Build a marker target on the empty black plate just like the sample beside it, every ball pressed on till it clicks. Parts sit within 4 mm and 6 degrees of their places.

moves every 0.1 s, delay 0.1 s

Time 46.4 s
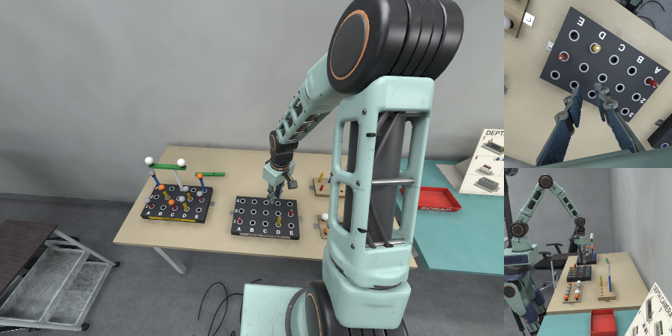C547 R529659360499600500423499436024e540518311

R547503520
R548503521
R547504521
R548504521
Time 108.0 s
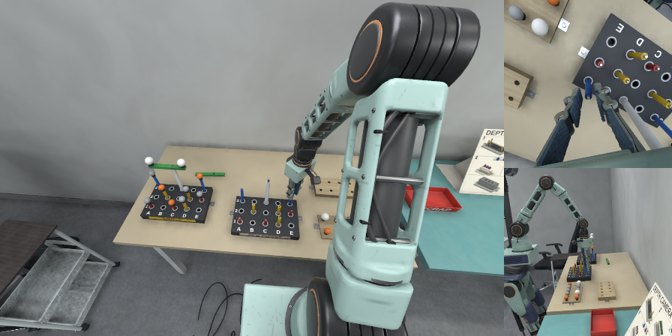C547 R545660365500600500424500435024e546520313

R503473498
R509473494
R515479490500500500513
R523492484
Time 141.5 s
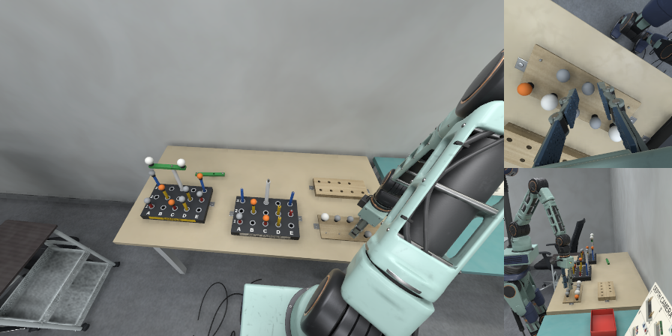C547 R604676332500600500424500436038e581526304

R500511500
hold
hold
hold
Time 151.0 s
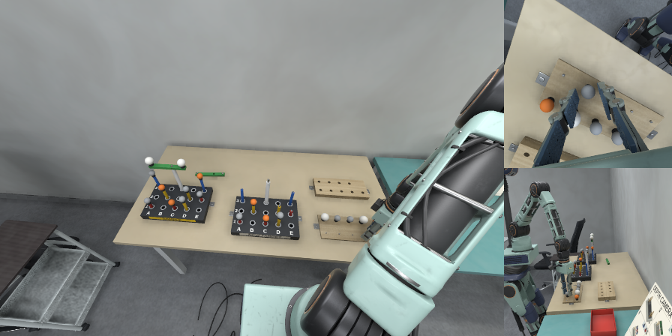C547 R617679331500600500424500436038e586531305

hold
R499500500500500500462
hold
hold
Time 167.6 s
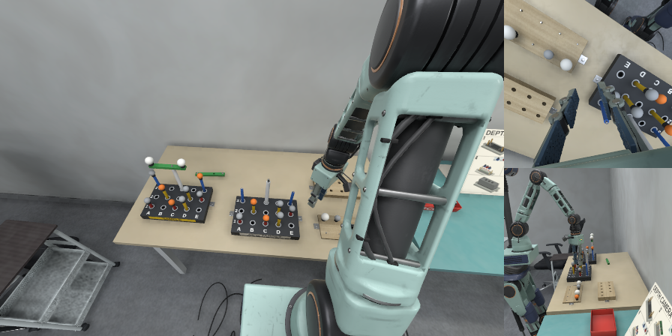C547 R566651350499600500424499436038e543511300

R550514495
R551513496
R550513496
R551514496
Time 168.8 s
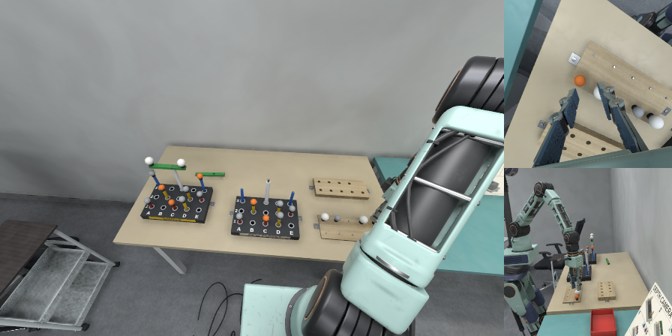C547 R628668345499600500424499436038e581532311

R508507499
R503504500
hold
hold
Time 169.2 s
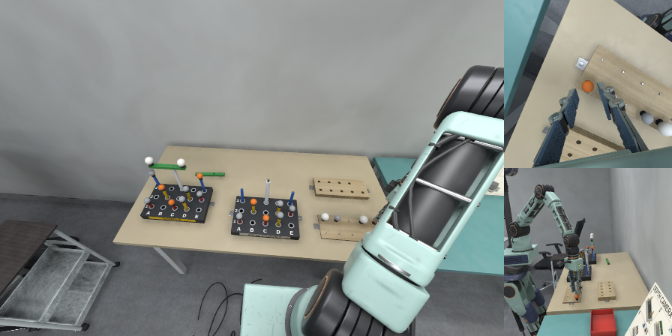C547 R631671344500600500424500436038e584535311

hold
R500505500
R500511500
R500517500
R501519499
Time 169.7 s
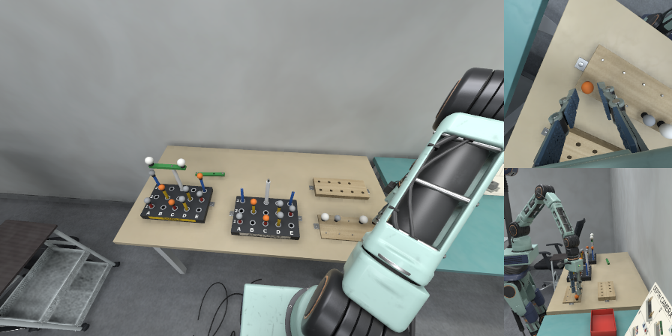C547 R631673344500600500424500436038e585536312

R500515499
R500510500
hold
R500501500
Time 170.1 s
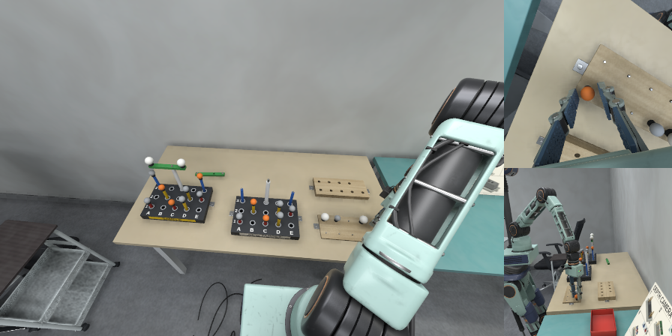C547 R631680344500600500424500436038e588540314

R500500500500500500462
hold
hold
hold
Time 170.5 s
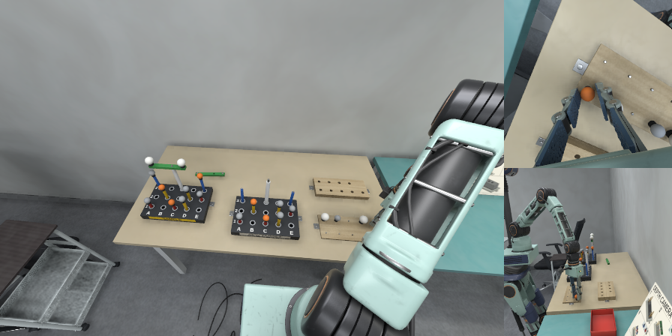C547 R631680344500600500423500436026e588540314

hold
hold
hold
R500496500
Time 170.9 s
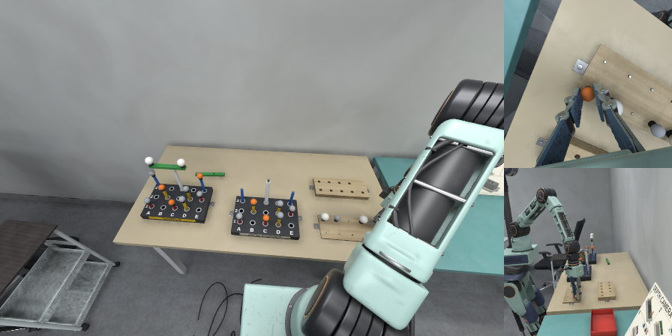C547 R631680344500600500424500436022e588540314

R500490500
R500481500
R498474500
R493469502
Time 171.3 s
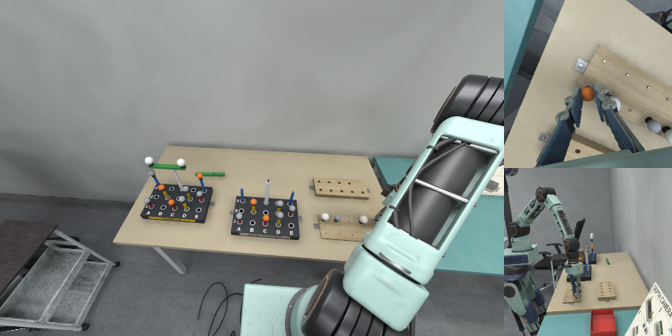C547 R631676344500600500424500436022e586537312

R485468503
R476472506
R467478507
R458484510
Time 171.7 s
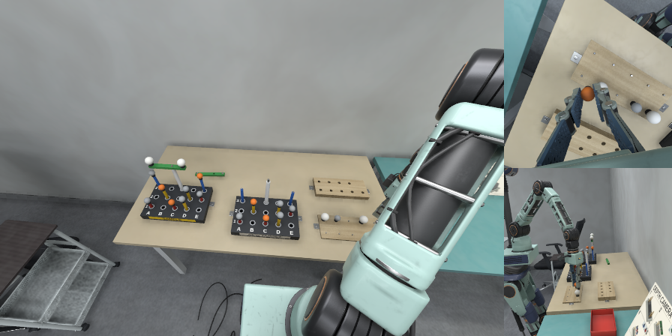C547 R625662346500600500423500436022e578528309

R453489511
R452491511e470487501
R451491511e470488500
R449491511e471489498
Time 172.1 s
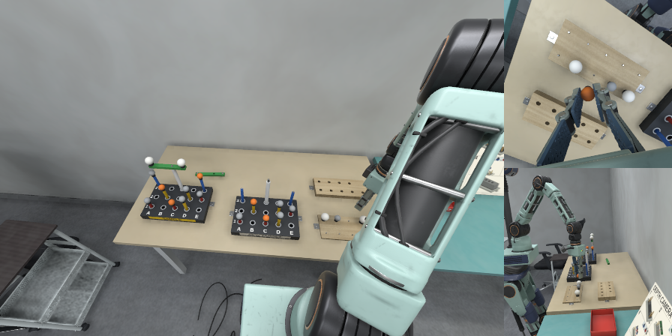C547 R606657350501600500424501436022e565521308

R450492511e473491497
R451492512e474492497
R450492512
R450491511
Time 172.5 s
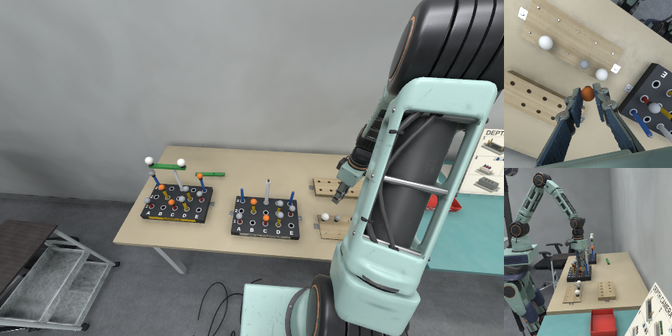C547 R584653355500600500423500436022e553517307

R451491511
R452492511
R453493511
R459495510
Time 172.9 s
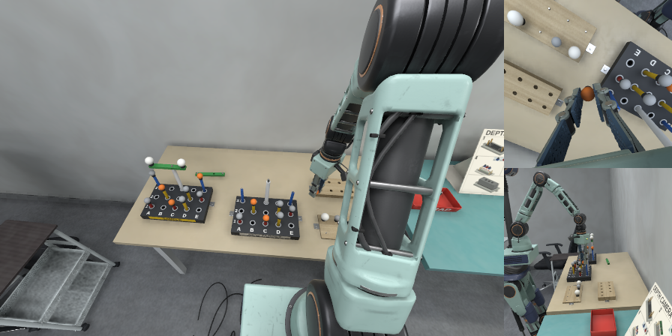C547 R562649360500600500423500436022e542514305

R465498508
R476501505
R485502504
R493503502
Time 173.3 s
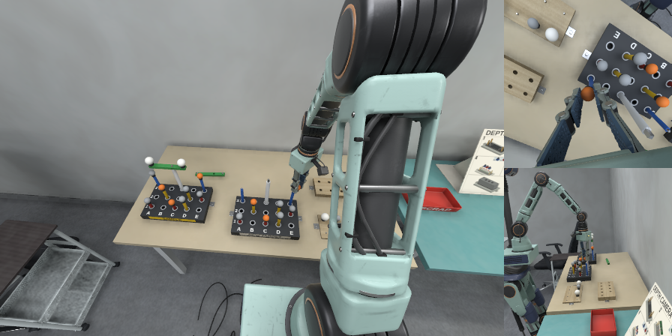C547 R547648364500600500424500436022e536514305

R497503501
hold
hold
hold
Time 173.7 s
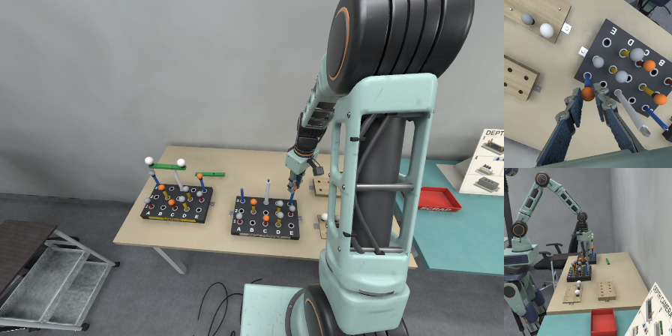C547 R545649365500600500424500436022e535515306

R501501500
R501503500
R501504500
R500504500
R500504500
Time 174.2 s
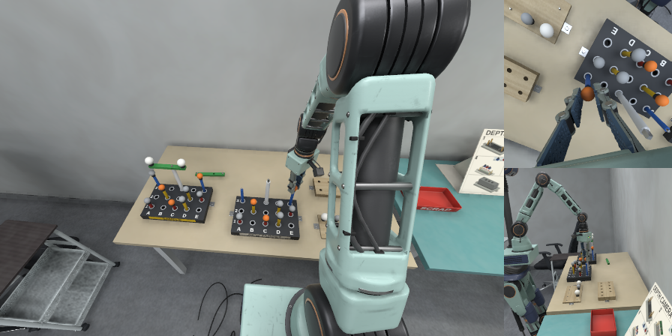C547 R545650365500600500424500436022e535515307

R500504500
R500503500
hold
hold
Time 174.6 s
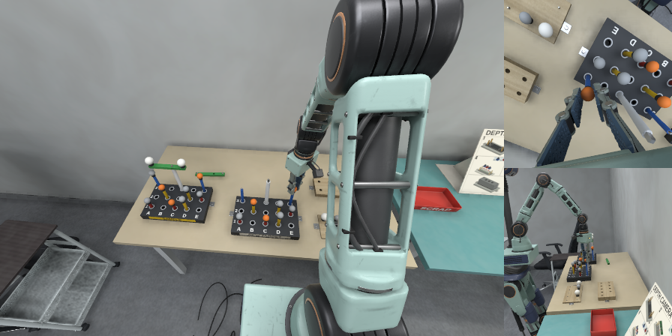C547 R545652365500600500424500436022e535516308

hold
R500502500
R500505500
R500507500
R500507499
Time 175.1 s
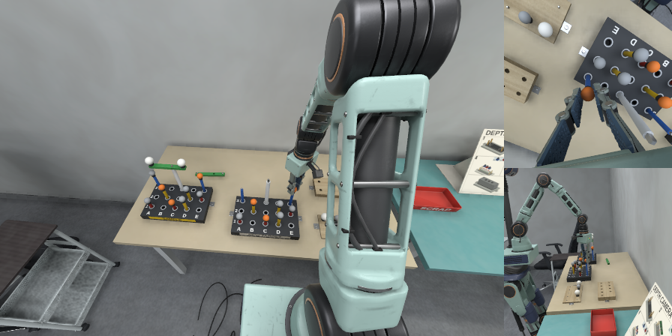C547 R545652365500600500424500436022e535516308

R500508499
R500509499
hold
hold
R499504499
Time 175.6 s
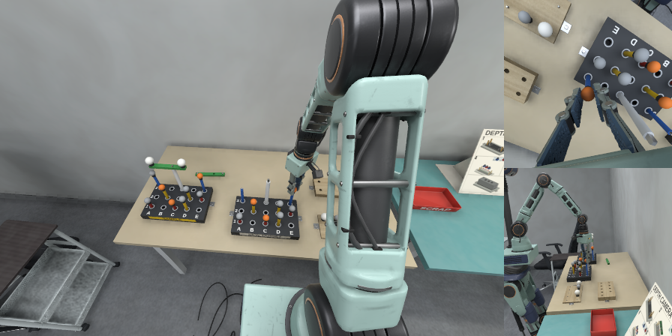C547 R545653365500600500424500436022e536517309

R499501499500500500516
R500500500
hold
hold
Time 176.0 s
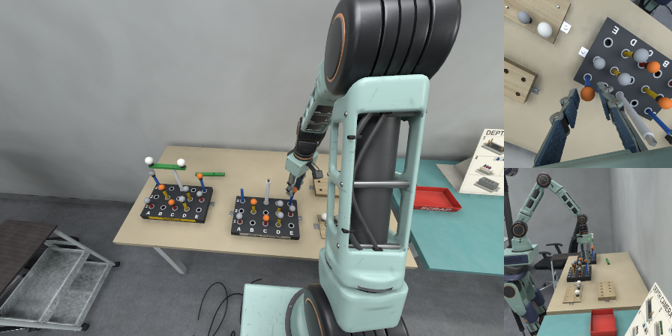C547 R545653364500600500424500436038e536516308

hold
R500496500
R500490500
R500481500
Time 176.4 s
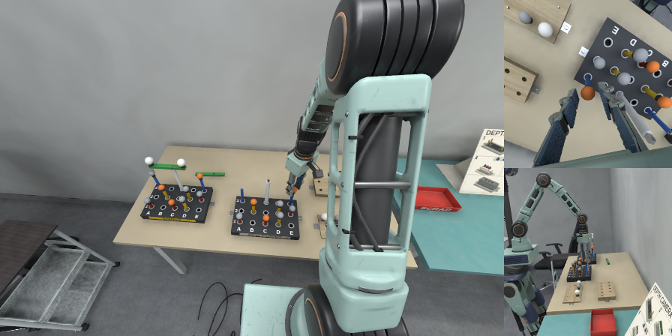C547 R545651364500600500424500436038e536516308

R502474499
R508474497
R514480495
R523493493
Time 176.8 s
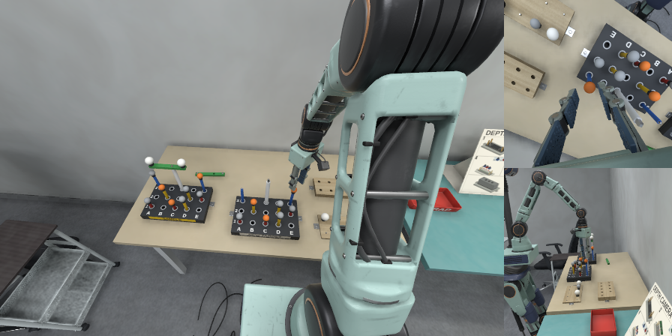C547 R547641364500600500424500436038e536512301

R530507490
R537519487
R541527485e514508514
R542530485
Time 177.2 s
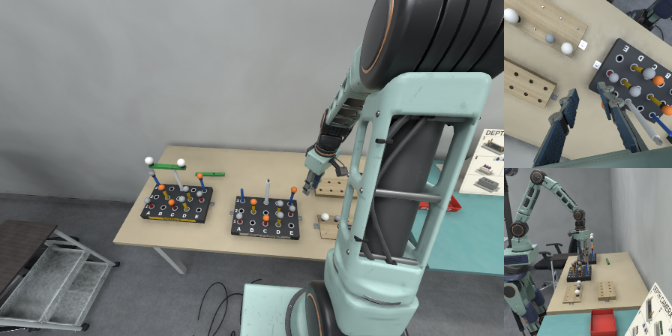C547 R561645359499600500424500436038e541512301

R542531485
R542529486
R541529486
R536528487
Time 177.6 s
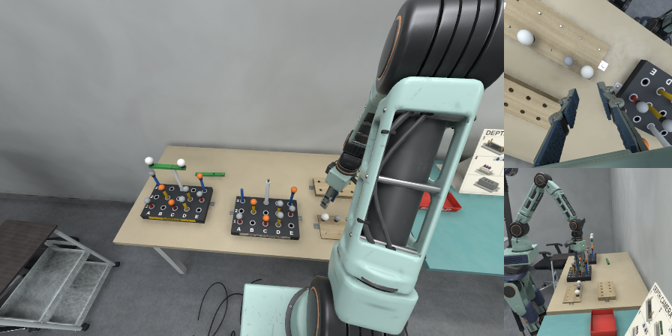C547 R580659352499600500424499436038e551517308

R530525489
R522520492
R515515495
R507509498
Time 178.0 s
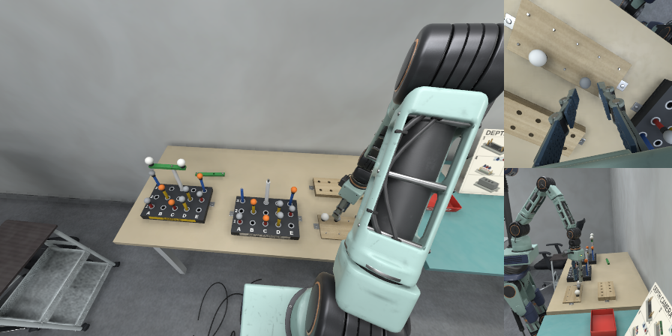C547 R591669348499600500424499435038e562524313

R502505499
hold
hold
R500500500
hold
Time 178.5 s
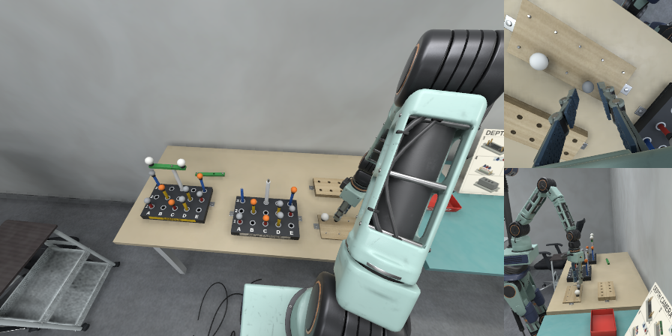C547 R593671348500600500424500436038e564525314

R500501500
R500505500
R499511501
R499516501
R499518501
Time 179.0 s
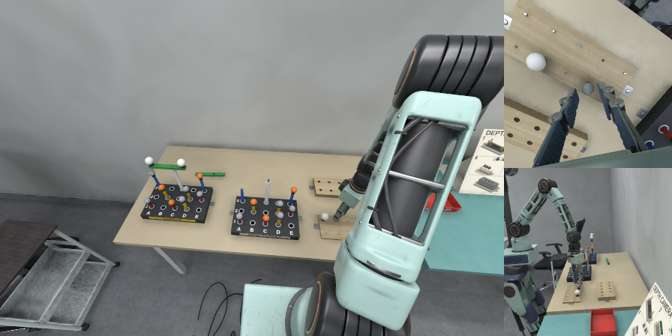C547 R592674348500600500424500436038e565527315

R499515500
R500510500
hold
R500501500
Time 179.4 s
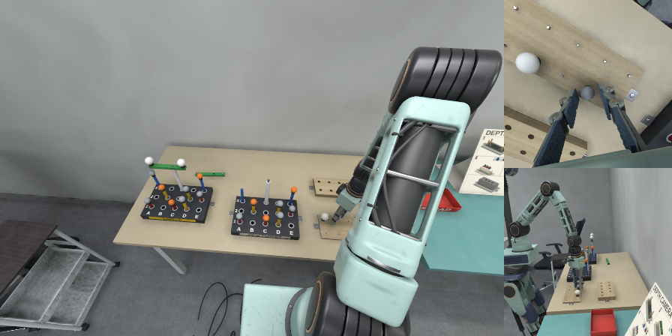C547 R592680348500600500424500436038e568531318

hold
R500500500500500500462
hold
hold
hold
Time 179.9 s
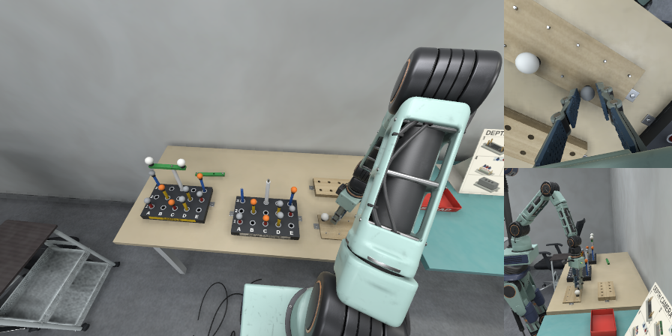C547 R592680348500600500424500436028e568531318

hold
hold
R500498500
R500493500
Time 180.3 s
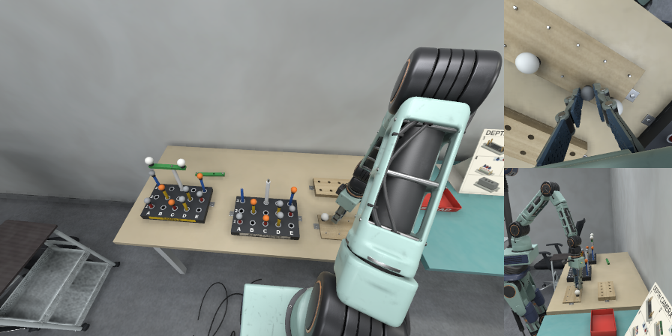C547 R592680348500600500424500436022e568531319

R499486500
R497478500
R492471502
R485466504
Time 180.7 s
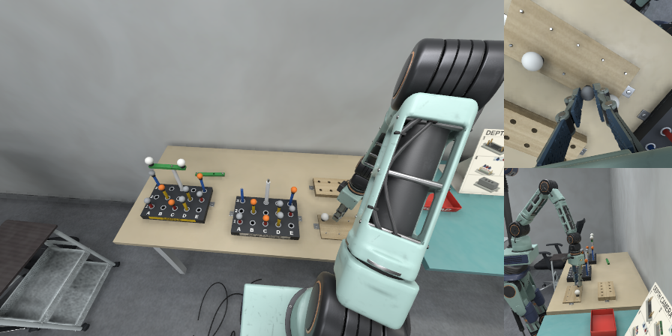C547 R592674348500600500424500435022e565527315

R476466505
R467468507
R460471508
R456473509
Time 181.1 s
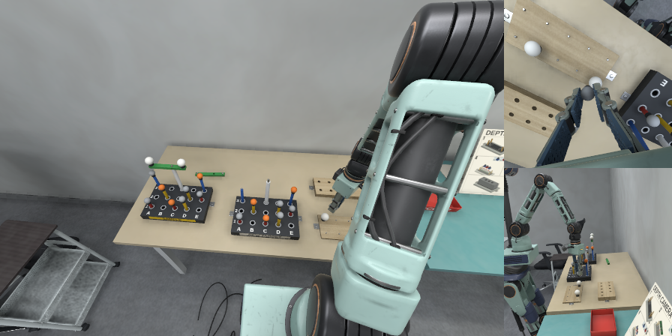C547 R582659350500600501424500436022e555518308

R455474509e470487485
R455474510e473489484
R455475510
R454475510
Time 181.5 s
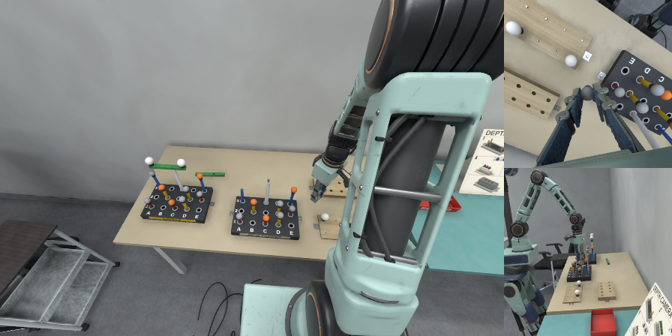C547 R562648354500600500423500436022e542511300

R454477510
R454478510
R453480510
R453481510
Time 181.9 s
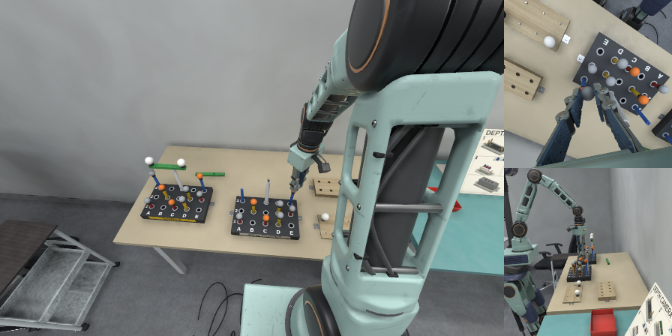C547 R542637359500600500424500436022e534508294

R451485510
R452490510
R452497510
R451505511
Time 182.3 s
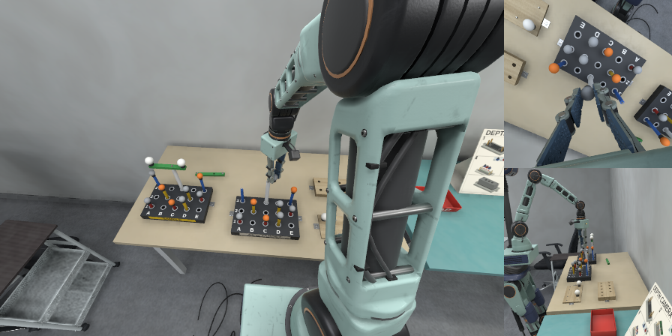C547 R521630363500600500423500436022e528508293

R455513510
R459519508
R467523506
R475526505
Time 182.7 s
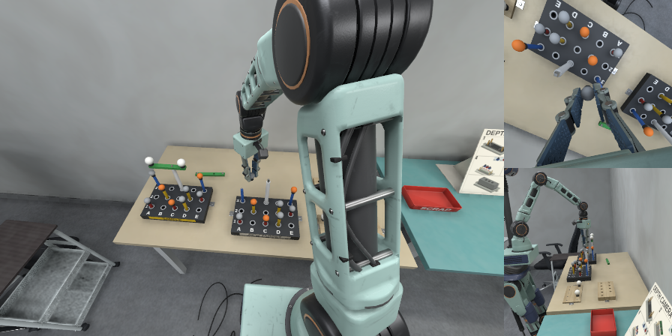C547 R501635367500600499423500436022e520513300

R485526504
R493523502
R498517500
R500512499
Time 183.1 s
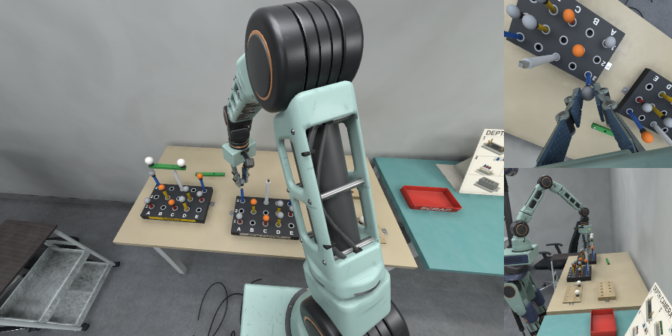C547 R493646369500600500424500436022e515519306

R500506500
hold
hold
hold
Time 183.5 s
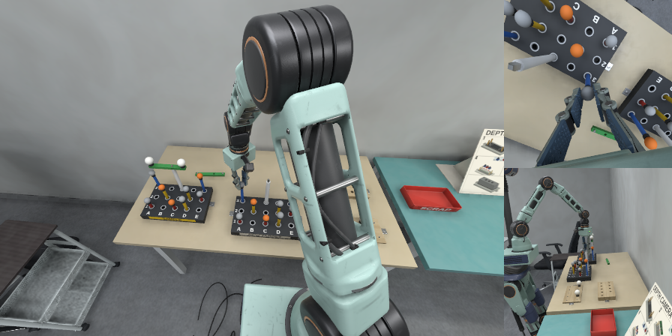C547 R493649369500600500424500436022e514520308

R500501500
R500502501
R500504501
R500504500
R500504500
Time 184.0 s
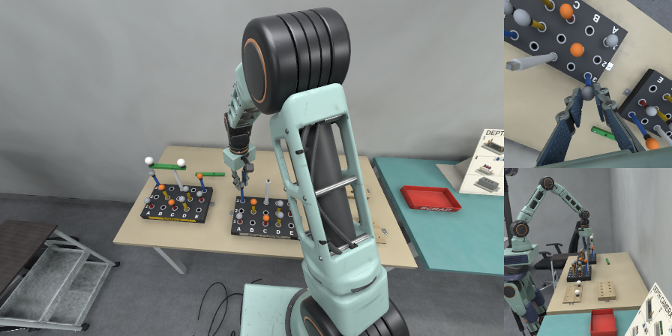C547 R493650369500600500424500436022e514521308

R500504500
hold
hold
hold
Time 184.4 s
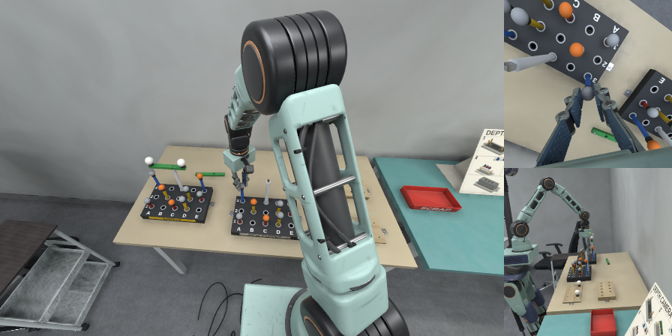C547 R493652369500600500424500436022e513521309

R500503500
R500506500
R500506500
R500508499
R500509499
